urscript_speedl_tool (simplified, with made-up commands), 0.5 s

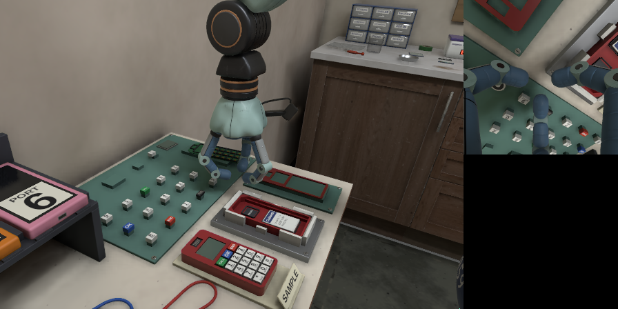R 32 314 516, 7 100 -3, -29 -1 -96, 27, tips 0 -23 132, 18 10 132, -18 11 132. Base. Camera 345, 3 46 89, 100 -6 0

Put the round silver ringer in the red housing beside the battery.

speedl(in_tool([-0.080, -0.072, 0.030, 0.03, -0.11, -0.87]), a=5)
rq_move(208)
set_thumb([0.000, 0.000, 0.002])
set_index([0.001, 0.001, 0.002])
set_middle([-0.003, 0.000, 0.002])
set_base([0.000, 0.000, 0.000])
